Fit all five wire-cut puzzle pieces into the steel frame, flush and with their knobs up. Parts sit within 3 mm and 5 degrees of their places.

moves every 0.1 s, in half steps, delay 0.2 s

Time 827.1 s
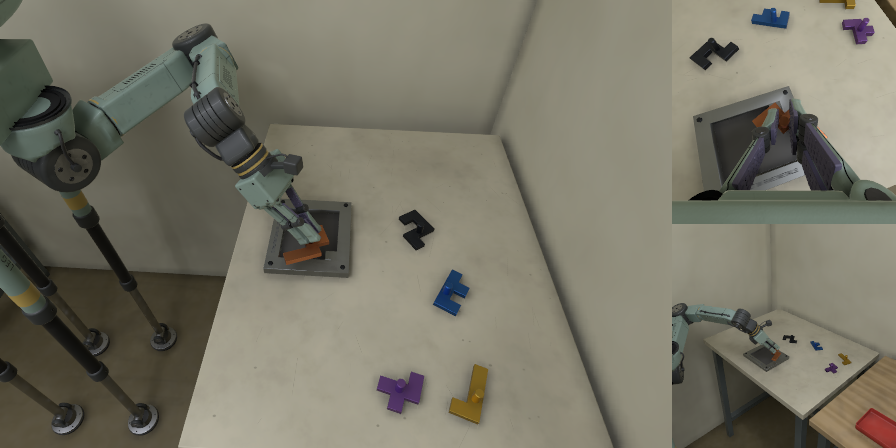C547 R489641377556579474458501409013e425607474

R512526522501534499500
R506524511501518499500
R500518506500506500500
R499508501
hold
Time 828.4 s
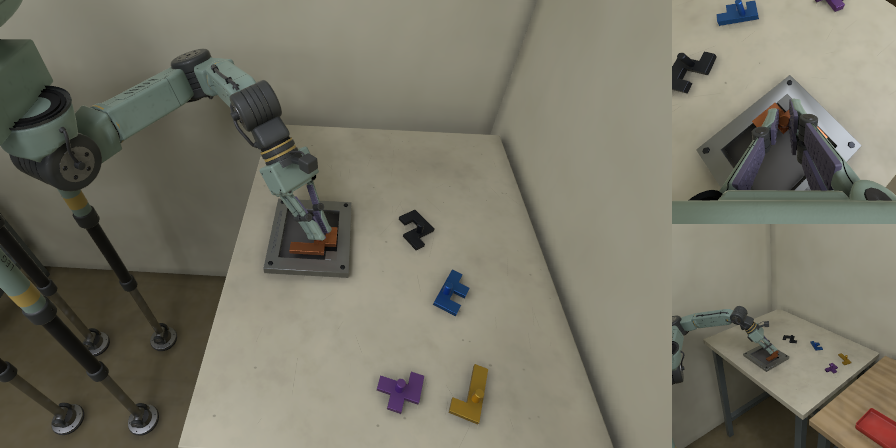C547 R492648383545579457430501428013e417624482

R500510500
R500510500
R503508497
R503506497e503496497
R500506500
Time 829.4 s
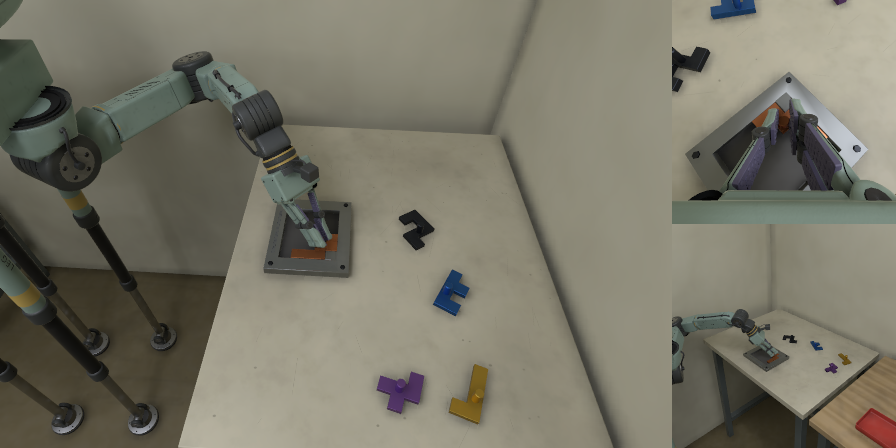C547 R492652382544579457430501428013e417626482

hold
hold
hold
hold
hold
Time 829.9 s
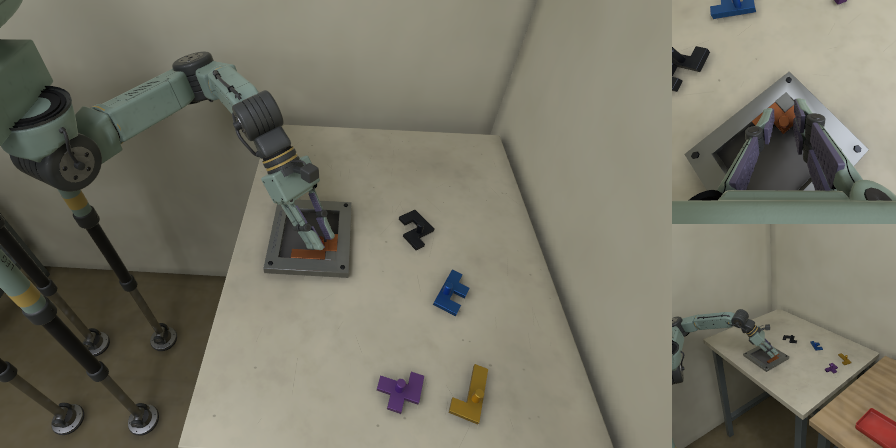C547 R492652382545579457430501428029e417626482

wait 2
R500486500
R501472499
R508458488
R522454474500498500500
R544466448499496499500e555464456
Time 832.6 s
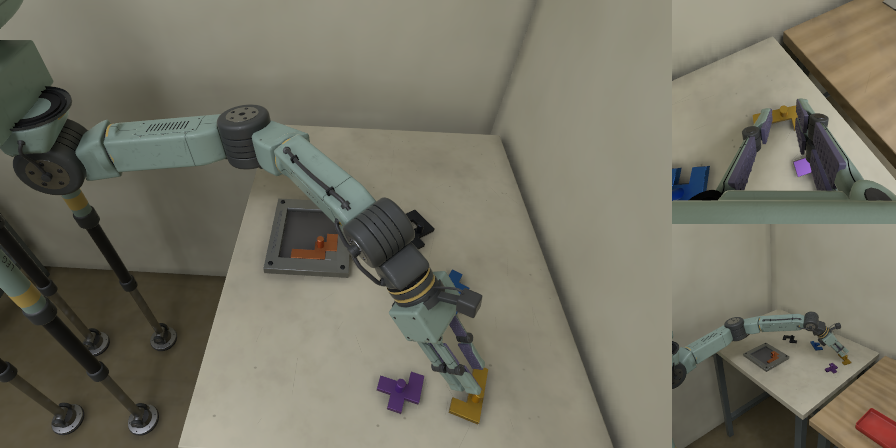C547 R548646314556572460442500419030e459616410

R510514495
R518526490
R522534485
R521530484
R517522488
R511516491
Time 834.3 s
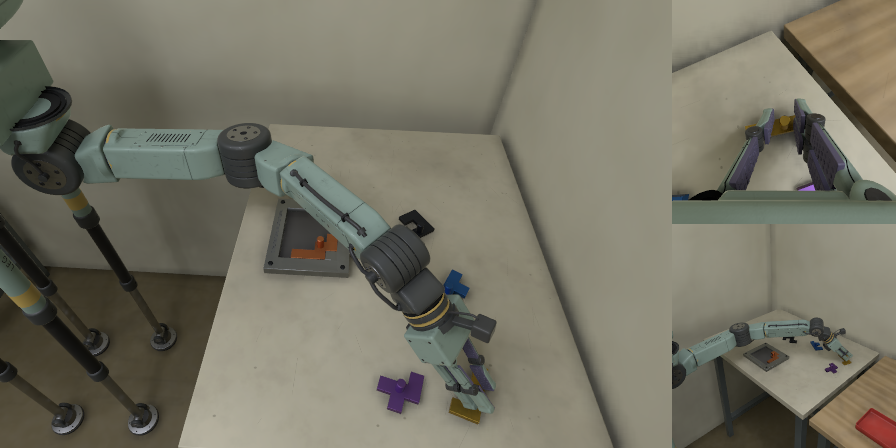C547 R553654310556572460442500419022e459621402

hold
hold
hold
hold
hold
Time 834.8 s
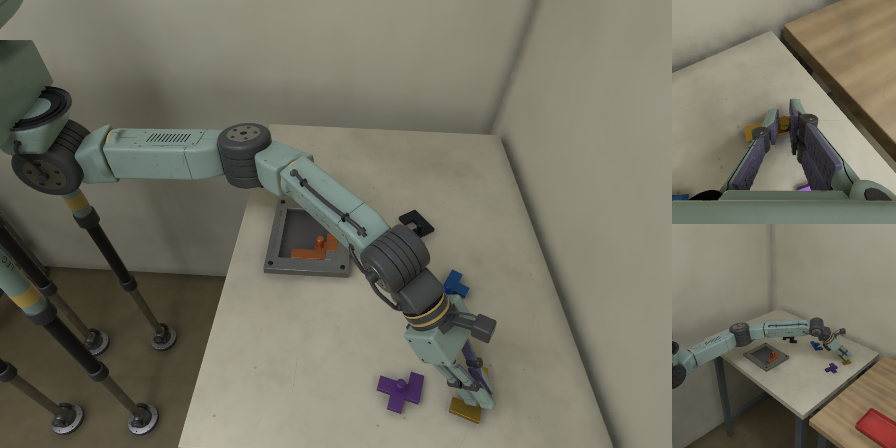C547 R553654310556572460442500419013e459621402

hold
hold
R499478501
R499454504500498500500
R491430516500490500500
R477424533500478500500e495448528
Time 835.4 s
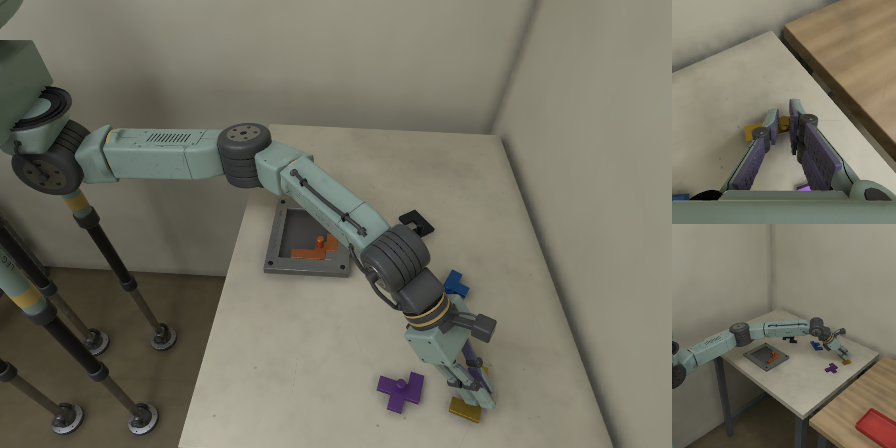C547 R553653310556572460442500419013e459620402

R462444561501464499500e490446560
R447470582500452500500e488454574
R440490595500444500500e486462570
R436498602500438500500e483464561
R434500605500436503500e484466546
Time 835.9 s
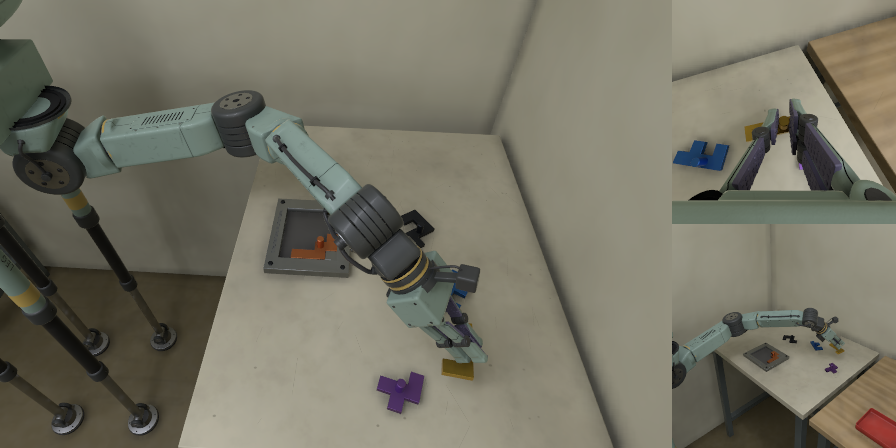C547 R546638322565572474463500407013e457609413

R432502604500438503500e485472536
R432500604501438501500e485474530
R431500605501436501500e487476526
R432500604500436503500e488480522
R432500604500436503500e489486523
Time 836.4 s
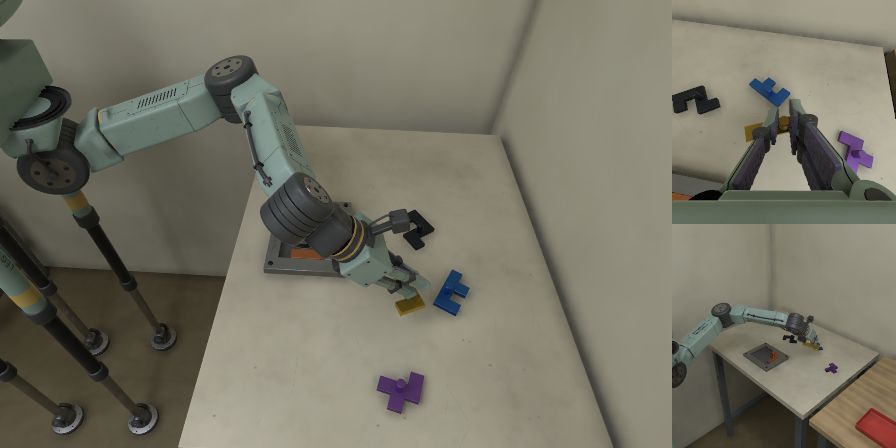C547 R528638349569571512518499402013e453601426

R432500604501436501500e488488524
R431500602501436501500e479468525
R429500601501436501500e477466528
R431498602501436501500e470454529
R432500598500440500500e468458531
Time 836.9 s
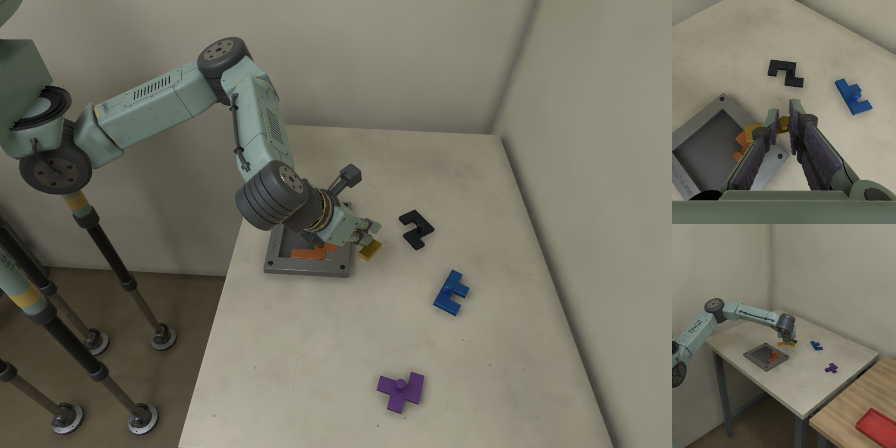C547 R510638377552572547568499427013e449595433

R439502588500446500500e467458529
R454510564500460503500e478474518
R473522538500474503500e490494510
R486538517e502512507
R496546507500496500500e509518503
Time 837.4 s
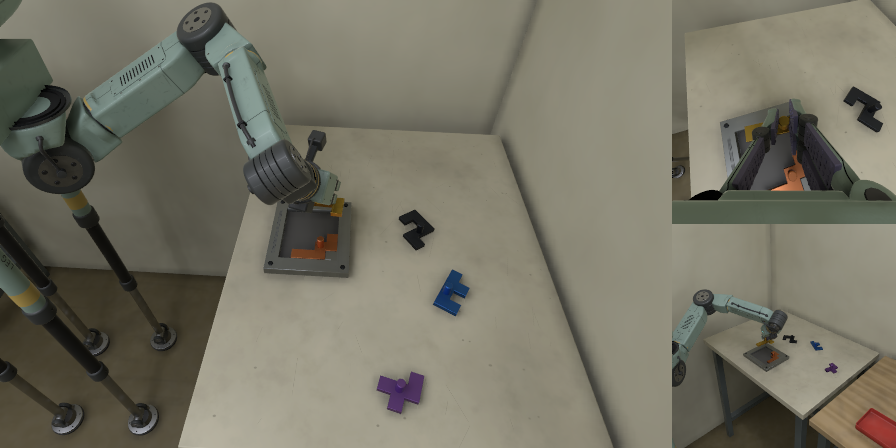C547 R495638400524572565594499467013e441585441

R499540501
R499530499
R500514497
hold
hold
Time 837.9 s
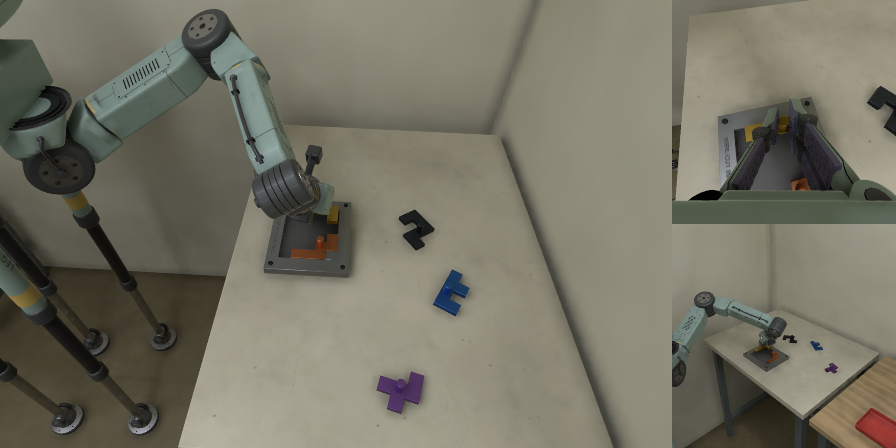C547 R493648402520572567596499472013e443589442

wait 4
R500500500
R500502503500500503500
R502504504
R500508503
R501510501
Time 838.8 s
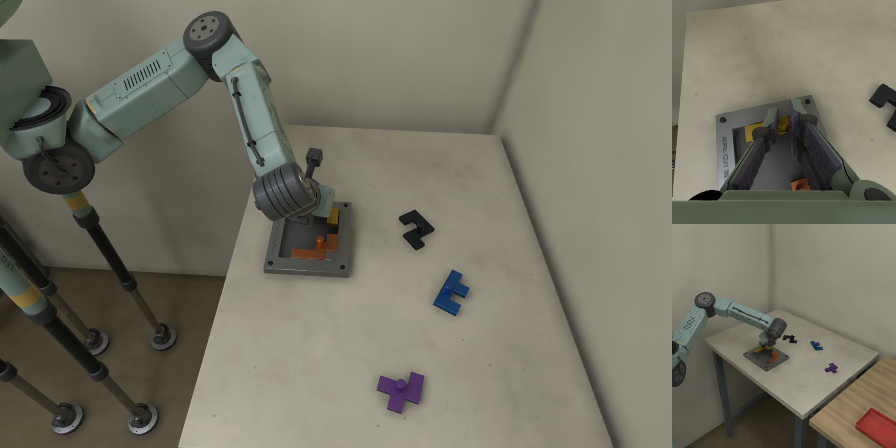C547 R493649402520572567596500472013e443590442

R503510503
R503508503
R501506501
R500504500
hold
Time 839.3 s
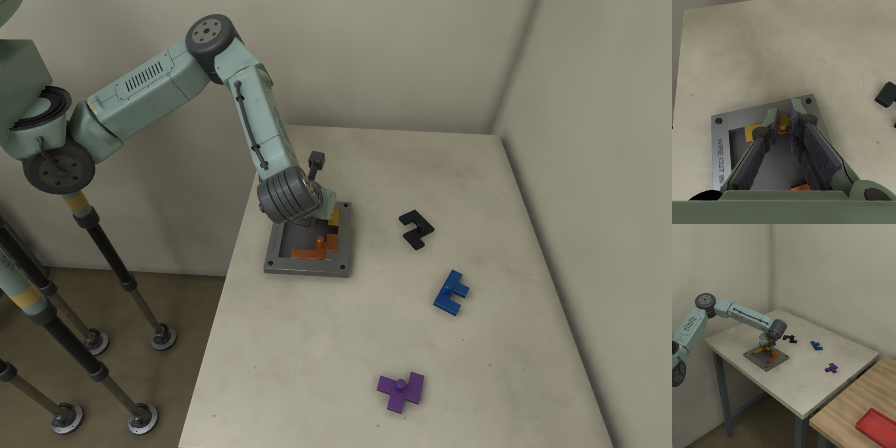C547 R494652403519572567596500472013e444591442

hold
R500502500500502500517
hold
hold
hold
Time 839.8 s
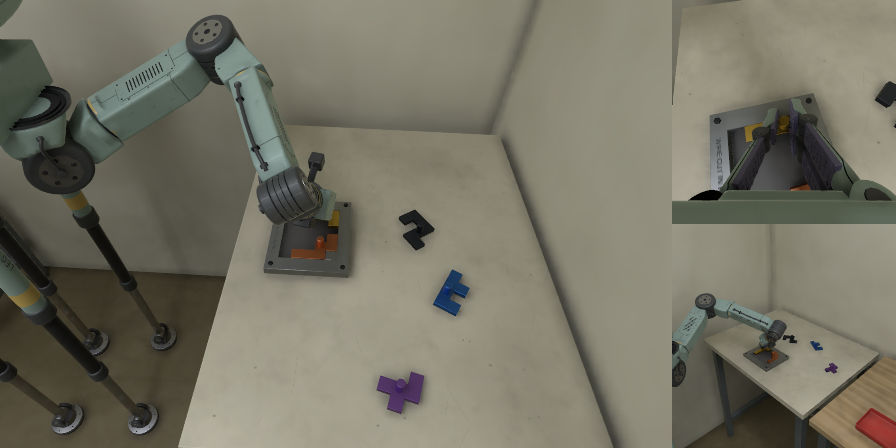C547 R494652403520572567596500472013e444592443

hold
hold
hold
hold
R500486500500498500500
R501470499500500500500
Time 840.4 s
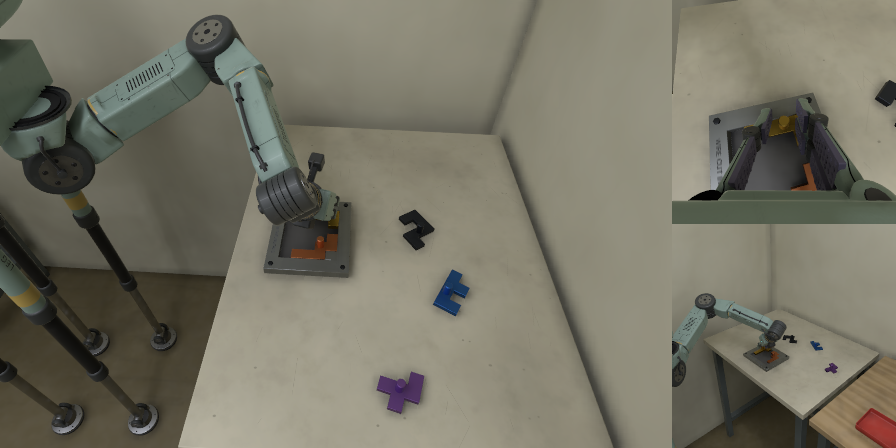C547 R494653403520572566596500471030e444592443

R504456487500508500500
R508454474500516500500e491472489
R516466451499532501500e495474482
R524482431499548501500
R529494414499560501500
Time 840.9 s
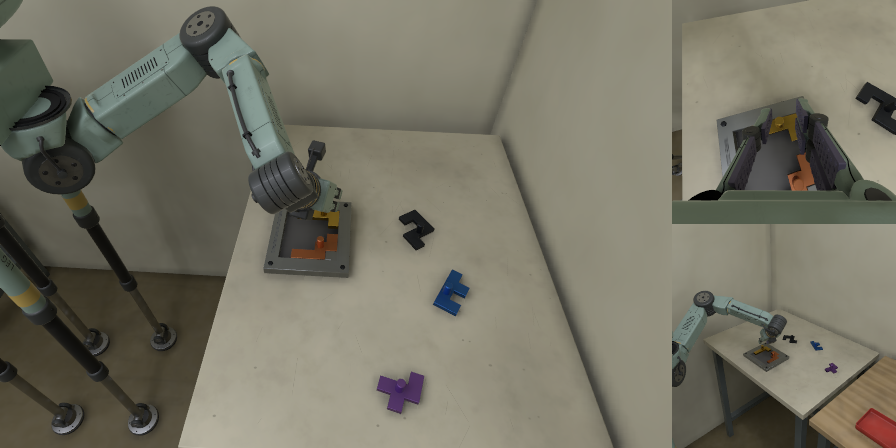C547 R495644399525572564593500464030e442588442

R531498406497564500500
R531500406497564500500
R530500404499566499500e516530498
R530502404500566500500e518536498
R530502402499568501500e520548502
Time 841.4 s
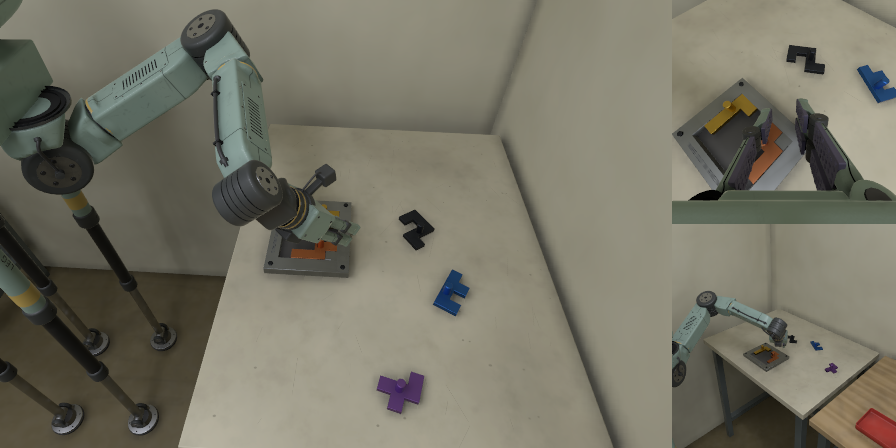C547 R503642376554573541561500421030e444587437

R530500404499566501500e520554505
R531500403497568500500e517548502
R530500404497566500500e513532498
R528500403499566501500e513530493
R527504404499566501500e514534488
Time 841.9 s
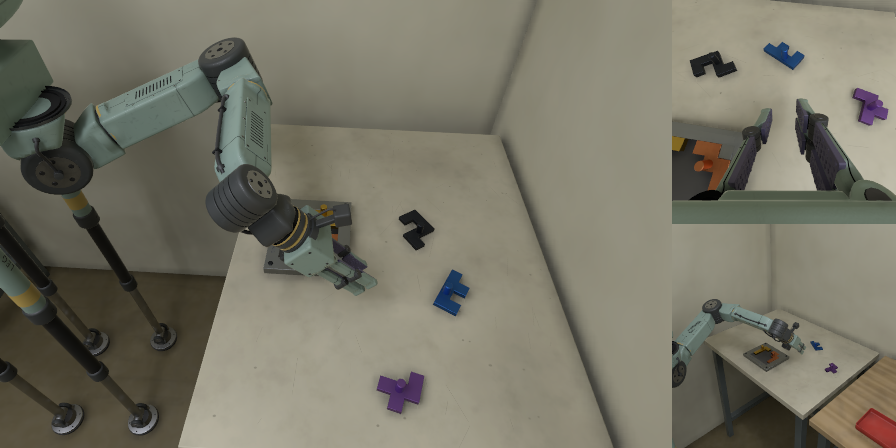C547 R510642350567574503504500400030e449598436

R528508406499566501500e515536484
R527512410499564501500
R523512420497556500500
R517512442497542500500
R510510463499526499500
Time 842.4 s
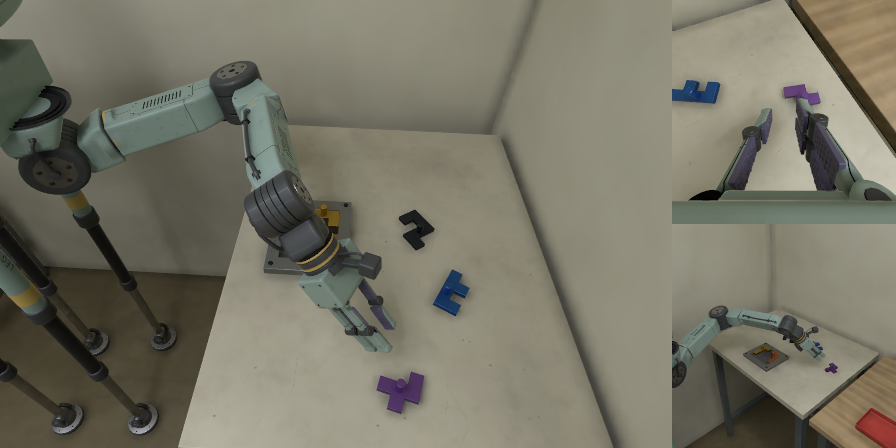C547 R517644326556576467449500414030e453607432

R505506483499512499500
hold
hold
R500500500
hold
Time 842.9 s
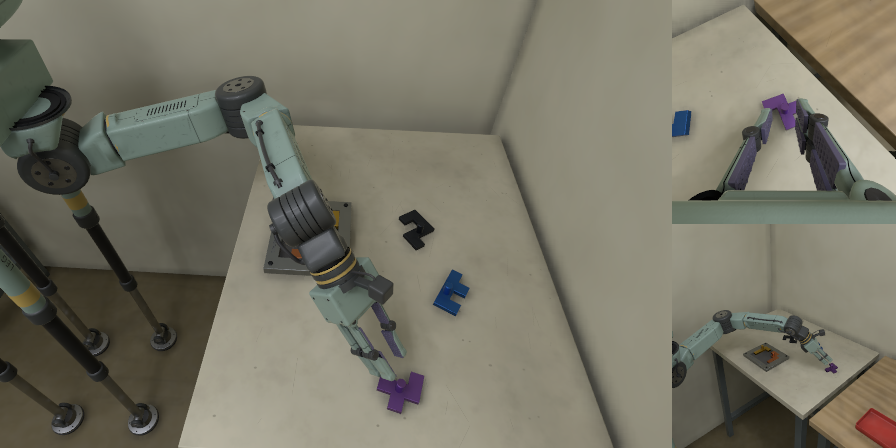C547 R519645319550575457435500424030e455612428

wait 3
R510514493501502501500
R518526484
R522532480
R521530481
R517526485
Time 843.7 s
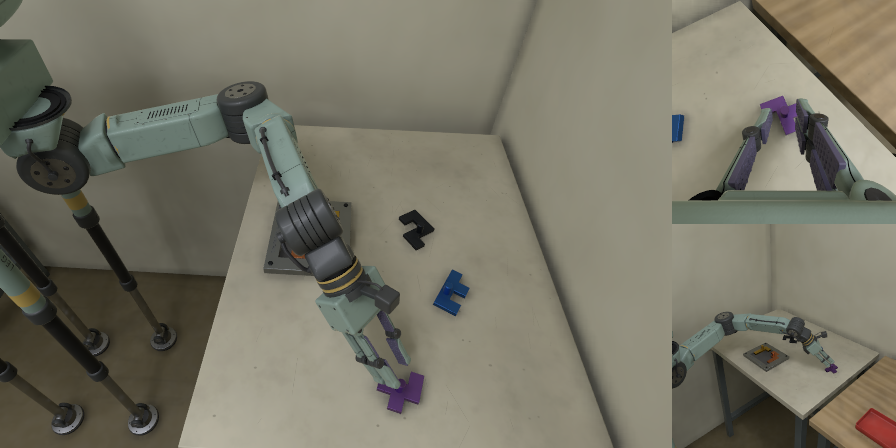C547 R522649316549576457435500424030e456614426

R512518490e503502489
R505508494
hold
hold
hold
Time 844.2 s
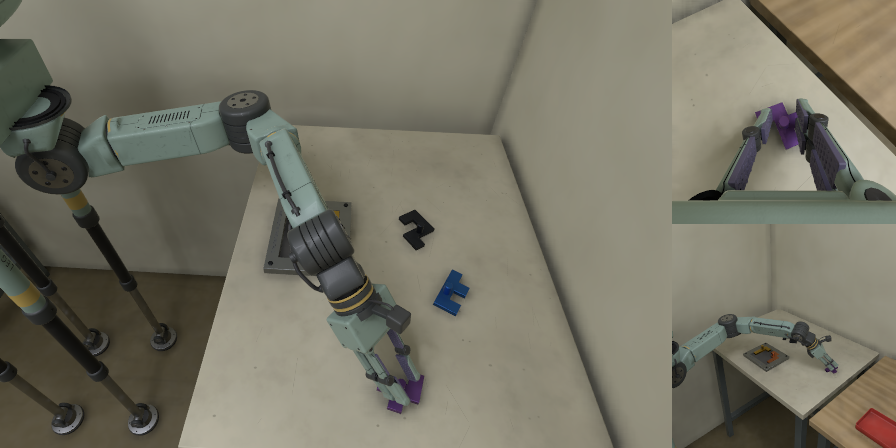C547 R525654313549576457435500424030e457616421

R500500500500500500470
hold
hold
hold
hold
hold
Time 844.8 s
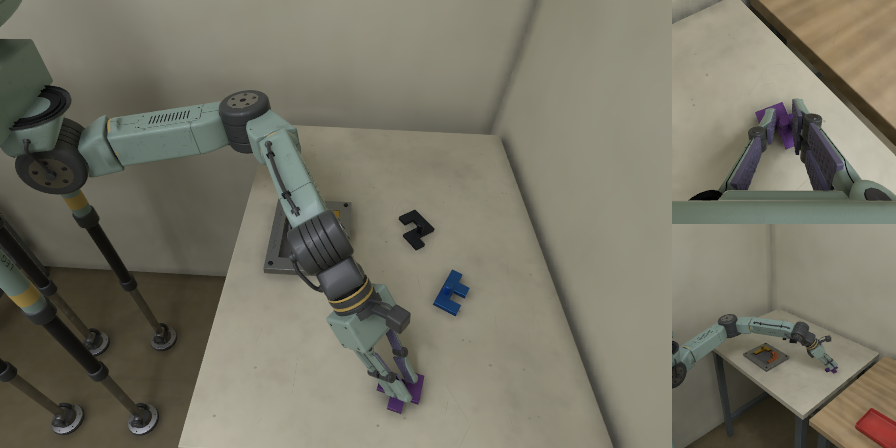C547 R525654313549576457435500424016e457616421

hold
hold
hold
hold
R500478500
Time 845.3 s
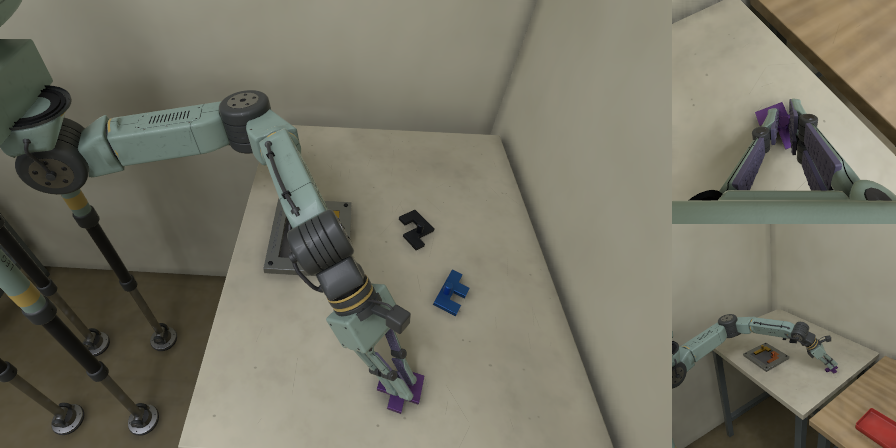C547 R525654313549576457435500424013e457616421

R499454504500498500500
R493432516500490500500
R488426533500478500500
R478444559500460500500e484446526
R470470579500446500500e480446533
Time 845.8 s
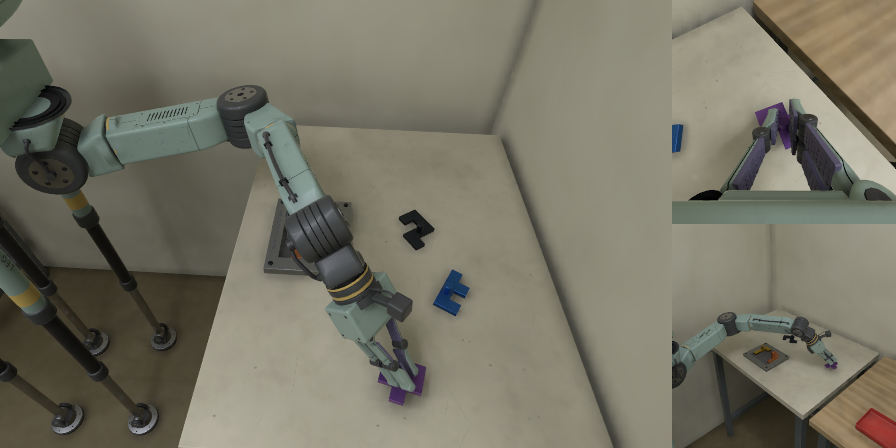C547 R524646315551576459437500422013e457612422

R464490593500438500500e478454535
R462498599500434500500e480460530
R460502603501432501500e482464522
R460500600501432501500e485466510
R460500600501430501500e486470509
